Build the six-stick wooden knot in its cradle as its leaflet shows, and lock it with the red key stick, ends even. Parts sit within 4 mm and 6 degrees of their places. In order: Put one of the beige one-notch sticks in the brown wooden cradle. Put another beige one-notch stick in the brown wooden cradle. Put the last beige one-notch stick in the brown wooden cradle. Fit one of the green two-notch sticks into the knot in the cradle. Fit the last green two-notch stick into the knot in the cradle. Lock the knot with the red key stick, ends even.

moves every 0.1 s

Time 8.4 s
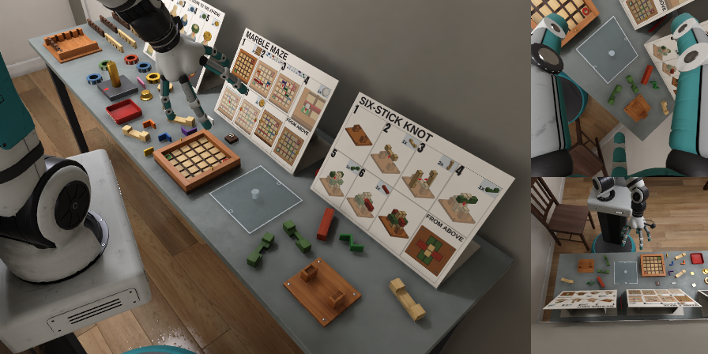C544 R467627448536590524564495423158t500410647i585472647m553573647r447573647l415472647e421517349

R500499499
R504499497500501500500
R509500495499502500500
R518500492498503501500
R526499489497505502500
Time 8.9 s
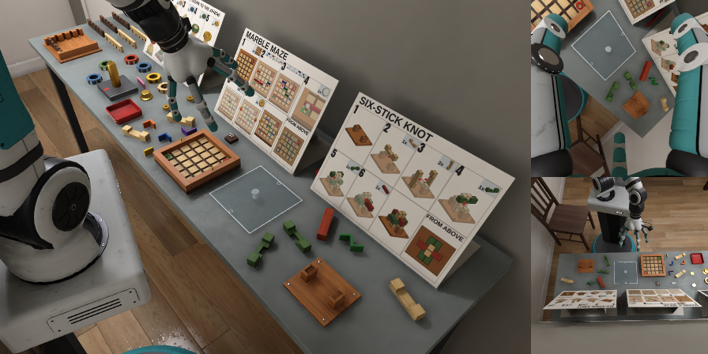C544 R471627446536591521562494421158t500410647i585472647m553573647r447573647l415472647e422517349

R536499484497506502500
R543500479496508502500
R547501476495509503500
R548501475496509503500
R548502473496508503500
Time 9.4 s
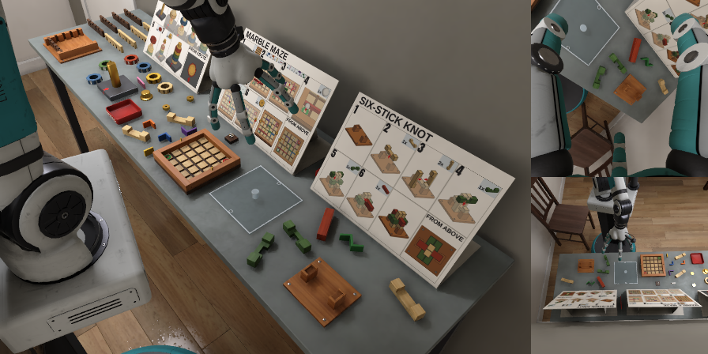C544 R494628435533594510550491414158t500410647i585472647m553573647r447573647l415472647e425518355

R547503472496508504500
R546504470497509504500
R545505469497508504500
R543506467498508504500
R542507466498508504500
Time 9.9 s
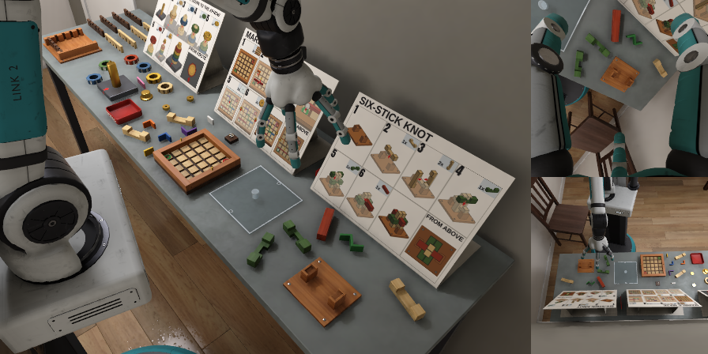C544 R521631417524597499536491407158t500410647i585472647m553573647r447573647l415472647e436519361

R541508465499507505500
R540510464499507505500
R539512463499506504500
R537514463500506504500
R535516462501506505500
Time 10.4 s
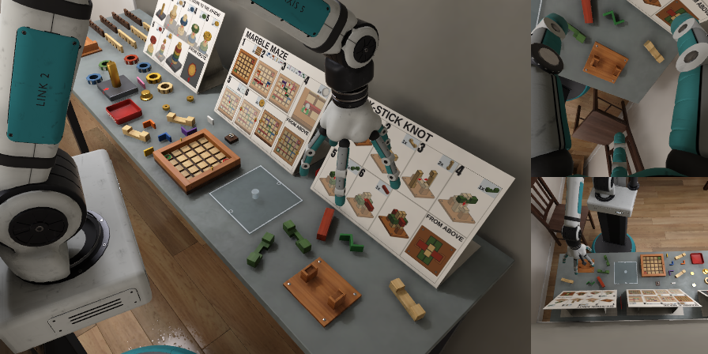C544 R543638398514599496525493403158t500410647i585472647m553573647r447573647l415472647e452524363

R534518461501506505500
R533520462501505504500
R532522462501505504500
R530525463501505504500
R529527465502504504500
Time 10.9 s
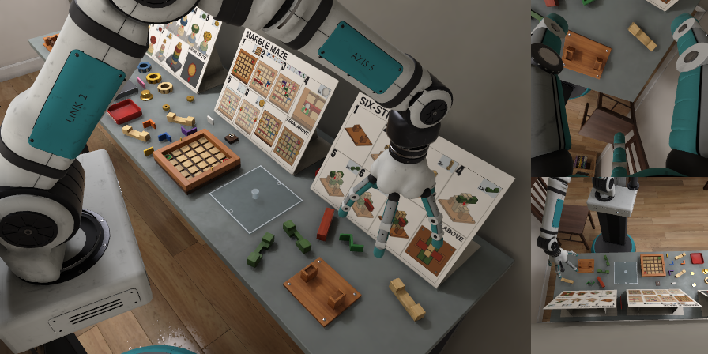C544 R561651378504600498516497401158t500410647i585472647m553573647r447573647l415472647e471534360

R525526469502504503500
R519524474501503502500
R513518481501502501500
R509512488
R504506493500501500500
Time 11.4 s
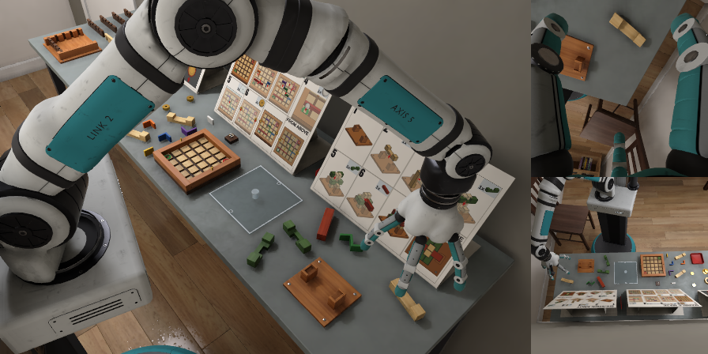C544 R570662367500600500511500401158t500410647i585472647m553573647r447573647l415472647e484544356

R501502497
hold
hold
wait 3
R498498500
hold
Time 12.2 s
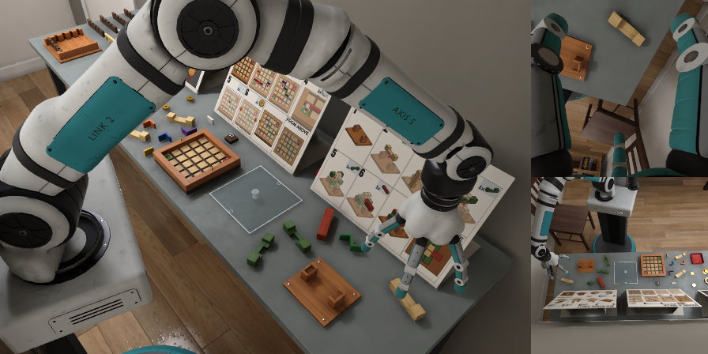C544 R570662367500600500511500401158t500410647i585472647m553573647r447573647l415472647e484544356

hold
R499499500500499500500
R496499504500497500500t500504500i496501500m498497500r502497500l504501500
R493499510500493501500t500507500i493502500m496494500r504494500l507502500
R488499519500488501500t500510500i491503500m494492500r506492500l509503500
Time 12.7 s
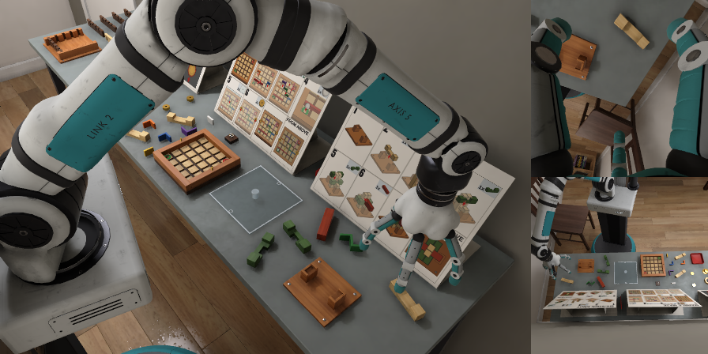C544 R568662370499600500519500402152t500416647i580474647m550568647r450568647l420474647e484544357

R483499527500482501500t500510500i491503500m494492500r506492500l509503500
R477499534500477502500t500509500i490503500m494492500r506492500l510503500
R474499539500473503500t500506500i490504500m494491500r506491500l510504500
R471500542500470503500t500505500i491503500m494492500r506492500l509503500
R470500542501469503500t500505500i496501500m498497500r502497500l504501500
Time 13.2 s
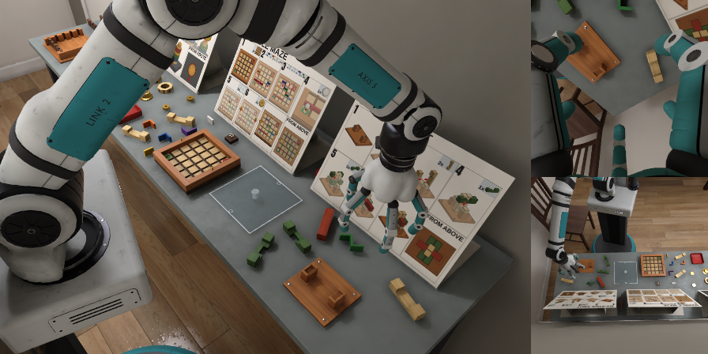C544 R554662391495600498563501423124t500428647i566479647m540556647r460556647l434479647e478540365

R470499540501469502500t500504500i501500500l499500500
R470499539501469502500t500502500i491503500m495493500r505493500l509503500
R470500538501469503500t500497500i499500500m500500499r500500499l501500500
R470500537501469503500t500500499i499500500m499499500r501499500l501500500
R470499536502469502500t500503500i499500500m499499500r501499500l501500500
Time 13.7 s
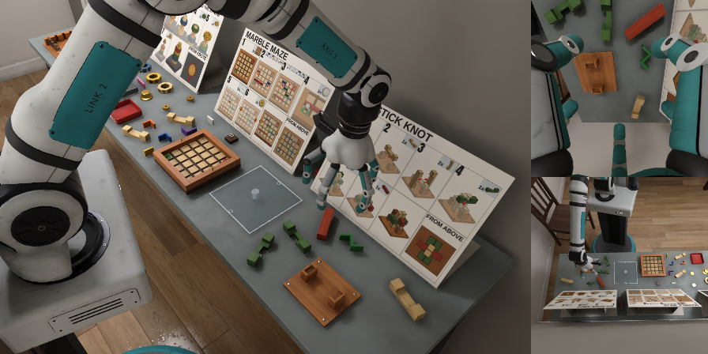C544 R539662410493600496594505466119t500429647i563479647m539554647r461554647l437479647e472538375

R469499535502469502500t500504500i501500500m500501500r500501500l499500500
R469500535501469502500
R470500534501469502500
R469500533502469502500
R469500533502470502500
